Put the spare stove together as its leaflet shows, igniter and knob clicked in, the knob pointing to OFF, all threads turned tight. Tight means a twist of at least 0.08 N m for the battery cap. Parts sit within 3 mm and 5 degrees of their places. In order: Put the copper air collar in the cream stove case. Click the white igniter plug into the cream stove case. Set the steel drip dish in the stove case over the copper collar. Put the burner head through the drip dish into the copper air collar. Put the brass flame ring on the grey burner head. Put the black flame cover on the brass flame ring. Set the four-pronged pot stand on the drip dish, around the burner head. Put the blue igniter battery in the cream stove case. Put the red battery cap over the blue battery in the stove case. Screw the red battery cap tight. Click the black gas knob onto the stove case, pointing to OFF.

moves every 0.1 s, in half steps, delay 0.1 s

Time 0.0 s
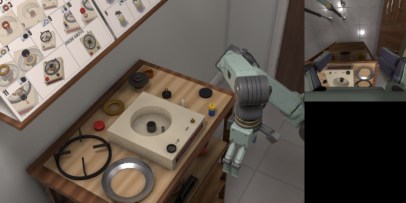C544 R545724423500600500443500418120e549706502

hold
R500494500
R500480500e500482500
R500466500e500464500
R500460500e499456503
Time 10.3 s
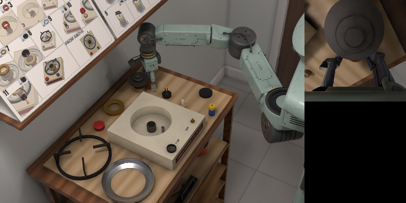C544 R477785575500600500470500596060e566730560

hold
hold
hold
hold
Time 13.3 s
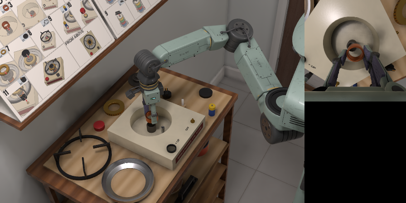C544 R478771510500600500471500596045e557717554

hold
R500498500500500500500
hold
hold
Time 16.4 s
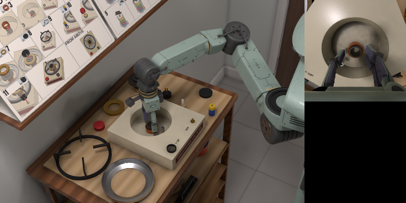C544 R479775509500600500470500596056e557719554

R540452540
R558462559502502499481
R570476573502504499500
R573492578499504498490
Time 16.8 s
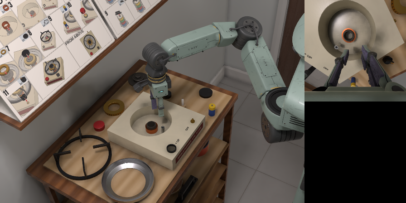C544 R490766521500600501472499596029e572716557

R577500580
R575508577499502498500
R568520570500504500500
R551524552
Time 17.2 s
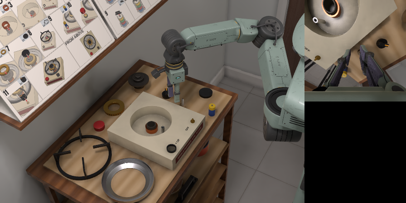C544 R503767535500600499474500597026e587719560

R537522535502504499500
R522516521
hold
hold
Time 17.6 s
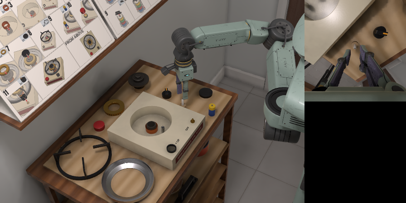C544 R510771542500600500476500597026e598723560

hold
hold
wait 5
R502504499
R502508499
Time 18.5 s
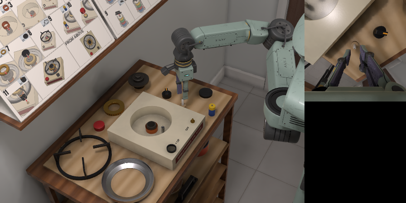C544 R510771542500600500476500597026e598723560

R502516499
R502522499
R500526500
R500526500
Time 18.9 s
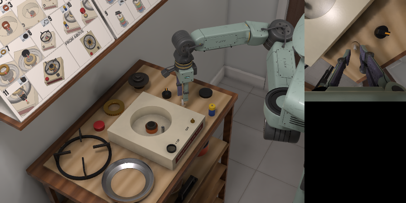C544 R510774542500600500476500597026e598724561

R500522500
R500516500
R500508500
hold
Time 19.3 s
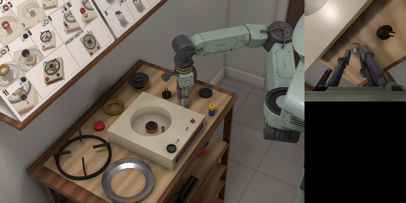C544 R510779542500600500476500597026e598726561

hold
R500500500500500500474
hold
hold
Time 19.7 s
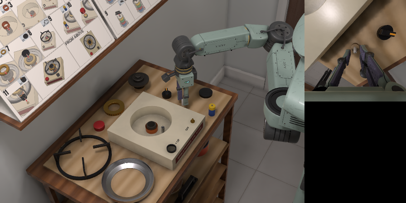C544 R510779542500600500476500597025e598726561

hold
hold
hold
hold
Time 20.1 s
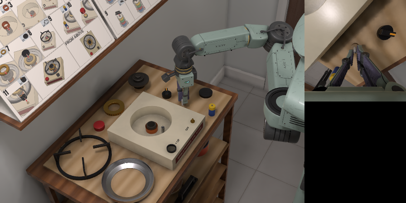C544 R510779542500600500476500597009e598726561

hold
hold
hold
R500488500
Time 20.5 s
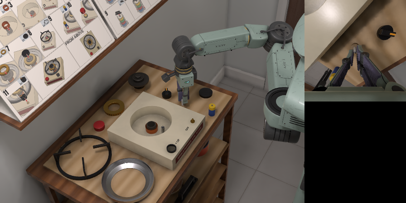C544 R510779542500600500476500597008e598726561

R500474500
R497460495
R493450486
R483436465
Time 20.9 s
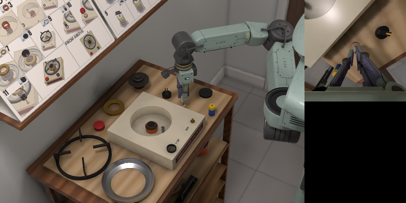C544 R510773541500600500476500597008e598724561

R474430445
R464440430502500499500
R461462422
R453486411
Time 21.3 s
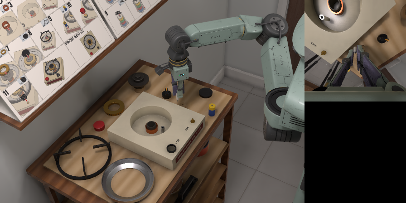C544 R504760529500600501476499597008e590716558

R450502403498500501500e414502496
R452514407e411524501
R458520418e419520495
R468518437498500501500e442504489
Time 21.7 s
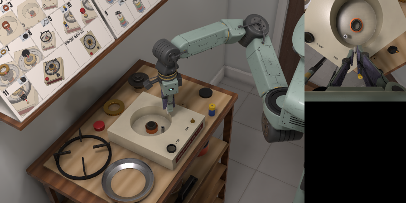C544 R494761510500600501476499597008e573714556

R479512459e466496489
R491506480
hold
hold
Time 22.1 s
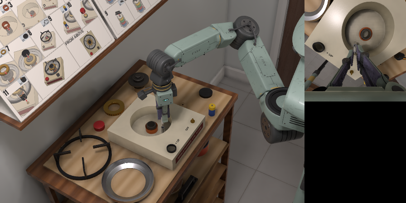C544 R491763502500600500476500597008e564714554

hold
hold
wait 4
R498504501
R497510499
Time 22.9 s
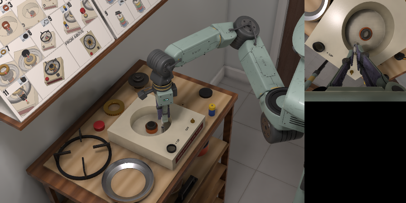C544 R491763503500600500476500597008e564714554

R497514499
R500514500
R500516500
R500518500
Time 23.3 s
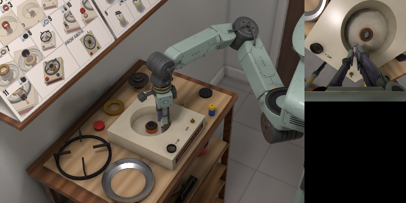C544 R490766503500600500476500597008e563715555

R500516500
R500512500
R500510500
R500516500
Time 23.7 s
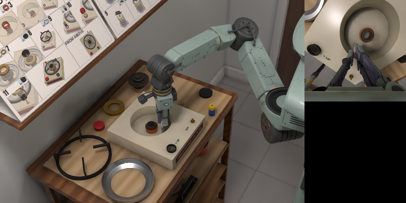C544 R490768502499600500476500597008e563716555

R500520500
R500524500
R498526501
R499530503
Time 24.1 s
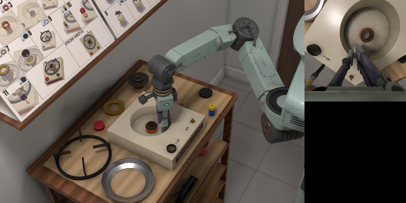C544 R490769502499600500476499597008e563716555

hold
hold
R498530501
hold
R498528501
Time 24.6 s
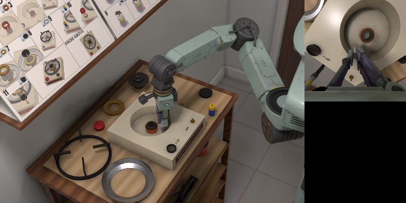C544 R490769502498600500476500597008e564717556

R499516503
R499506503
R501498502
R500494500
hold
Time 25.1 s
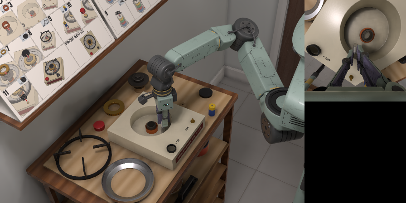C544 R490769502499600500476500597008e564717555

hold
R501494502500500500514
hold
hold
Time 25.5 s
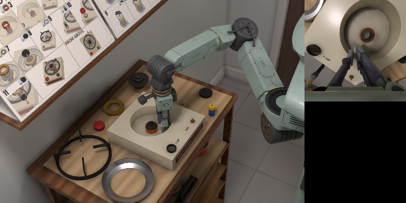C544 R490769502500600500476500597010e563716555

hold
hold
hold
R500492500
R500476500
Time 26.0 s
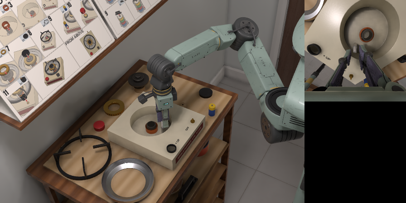C544 R490768503500600500476500597022e563716555

R496466498
R491466494
R479476480500498500500
R459488465
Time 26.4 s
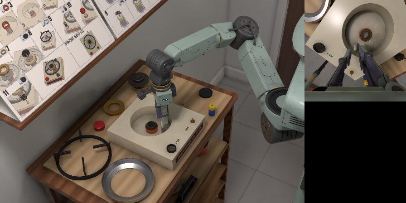C544 R490762502500600500476500597022e563714554

R440498449500496500503e419512474
R426506435500496500500e396528465
R418514428500496500500e395522454
R414518425e401510442
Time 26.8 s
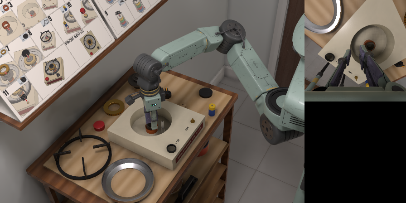C544 R479761492500600500474500597026e548715549

R418522430501496502500
R422530437
R433542452
R447552469
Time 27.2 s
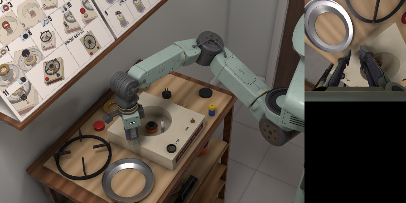C544 R460767476501600501472500596025e526718534

R463554485
R475548495498500501500
R486532500
hold
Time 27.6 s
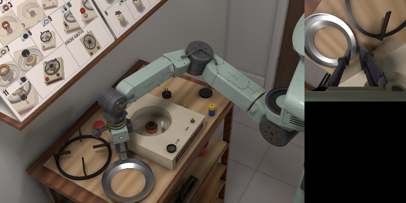C544 R453776473501600501472500596025e521723531

hold
hold
hold
hold
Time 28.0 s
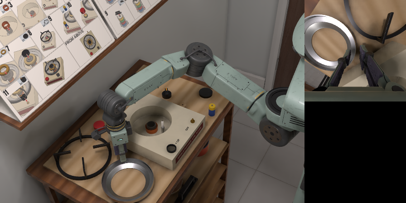C544 R452778473500600500472500596025e521723531

R497504499
R497508499
R497516499
R497520499
R499520498
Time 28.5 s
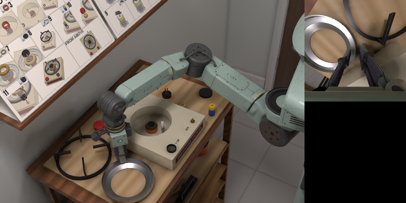C544 R452780473500600500472500596025e521724531

R499516498
R500510500
hold
hold
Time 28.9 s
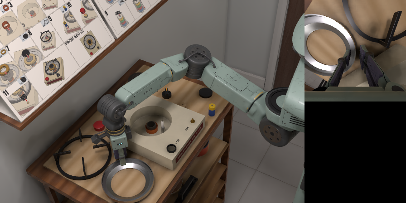C544 R452783473500600500472500596025e520726531

R500498500500500500475
hold
R500500500
hold
hold
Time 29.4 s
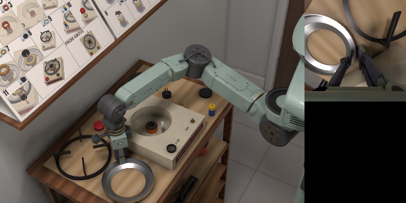C544 R452783473500600500472500596012e520726531

hold
hold
hold
hold
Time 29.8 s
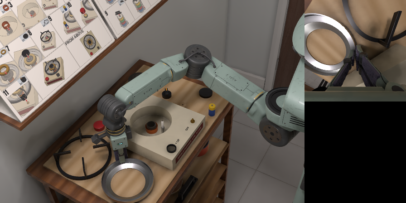C544 R452783473500600500472500596003e520726531

hold
hold
hold
R500486500
R501472502
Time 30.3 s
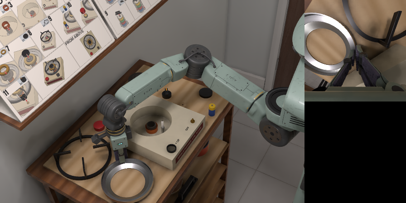C544 R452783473500600500472500596003e520726531

R505456507498508501500
R509444513497516499500
R518436529496526498500
R527436542495532496500
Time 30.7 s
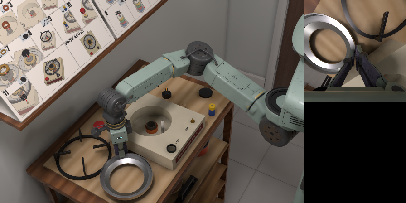C544 R452775475500600500477500597003e522722532

R539446563496534498500
R549456578499532498500
R555468586499530498500
R557476589497528499500
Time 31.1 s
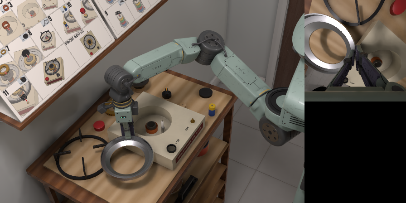C544 R460763487500600498500502600003e533716539

R558480594497526499500
R559480596499526498500
R558482591499524498500
R560486594499526498500
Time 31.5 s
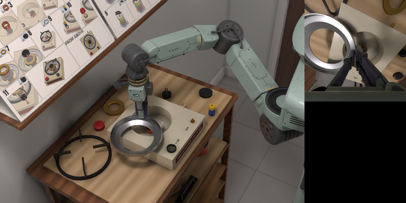C544 R472759506500600496520504598003e551713549

R556492588497524499500
R549498581498520501500e568512524
R537502560500514500500
R525502539500510500500
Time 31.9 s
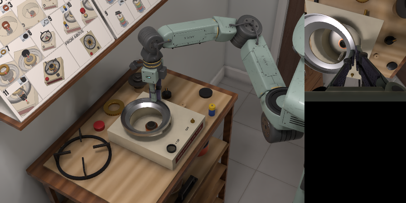C544 R483757524499600495536505593003e568714556

R510500518
hold
hold
hold
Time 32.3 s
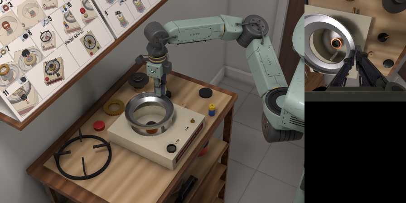C544 R487757529499600495540505592003e572715557

hold
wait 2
R502500499499500503500
R502504499498500504500
R503506501
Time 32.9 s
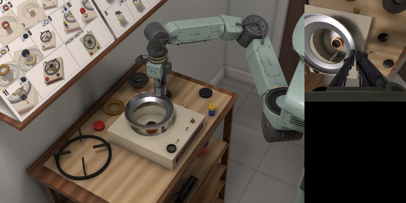C544 R487757529497600495540505592003e573715557

R503508501497500502500
R502514499
R502522499
R500528500
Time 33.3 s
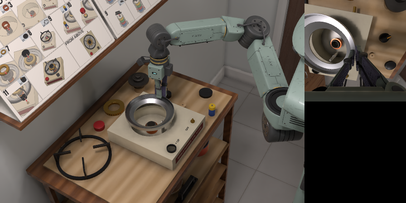C544 R487760529497600494540507591003e574717558

R500530500
R500530500
R500528500
R500524500
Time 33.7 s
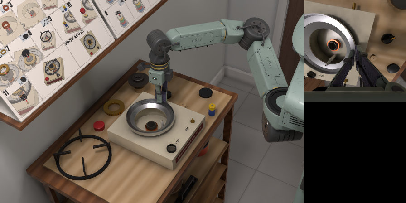C544 R487767529497600494540507591003e575720559

R500516500
hold
hold
R500502500500500500511
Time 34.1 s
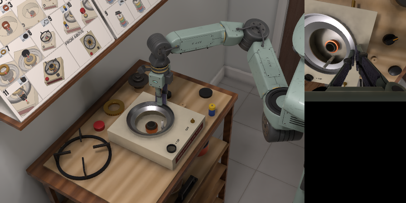C544 R487769529497600494540507591003e575721560

hold
hold
hold
R502498499
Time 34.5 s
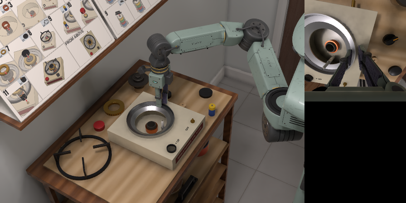C544 R487769529497600494540506592017e575721560

R500490500503500498500
R500480500508500494513
R499476503509500496500
R500478510506500498533
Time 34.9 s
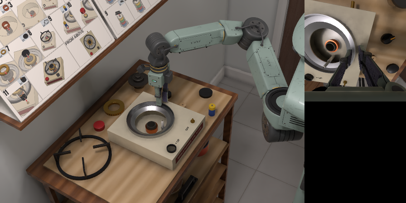C544 R487767529499600498540502592021e573719559

R496486532502498503500
R492494552500498507540
R486510571498496511540
R479522585497496514540
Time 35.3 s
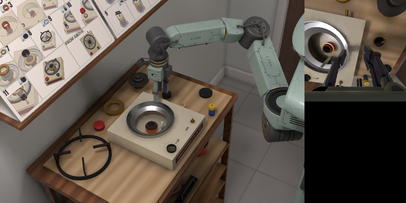C544 R486764537496600499539502592054e575718558

R468532588498494508540
R458530583501492504537
R445522579502488496500
R440510578503488493500
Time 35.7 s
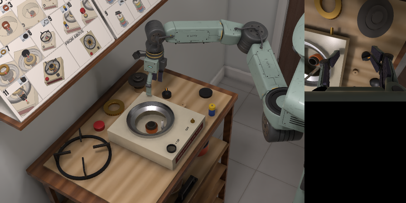C544 R479770555491600497534506594090e574725561

R439506569503486491500
R446508559505486489500
R457508544506488491500
R471506528
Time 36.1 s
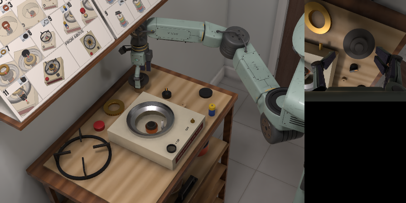C544 R467772569499600498525502597105e558727557

R485502513504496499500
hold
hold
hold
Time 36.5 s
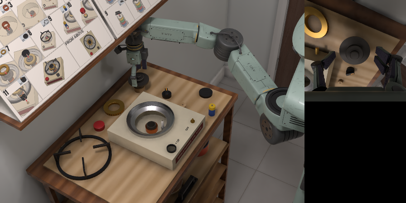C544 R464772571500600500522500598105e552727555

hold
R500504500
R499508498
R499514498
R499518498
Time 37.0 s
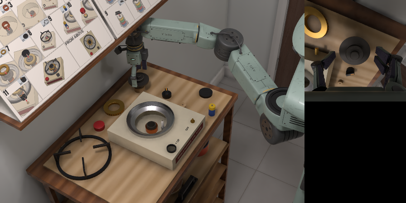C544 R464773571500600500522500597105e552727555

R500516500
R500514500
hold
hold
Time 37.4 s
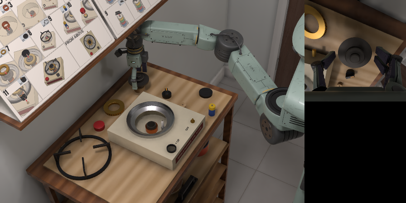C544 R464777571500600500522500598105e553729556

hold
R500500500500500500472
hold
hold
hold
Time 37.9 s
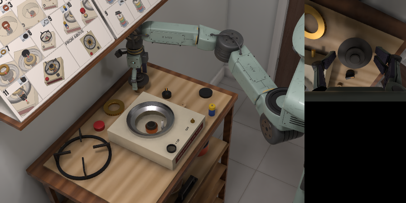C544 R464777571500600500522500597101e553729556

hold
hold
hold
hold
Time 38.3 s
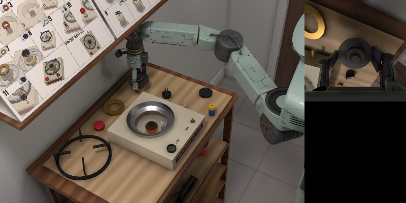C544 R464777571500600500522500598087e553729556

hold
hold
hold
hold
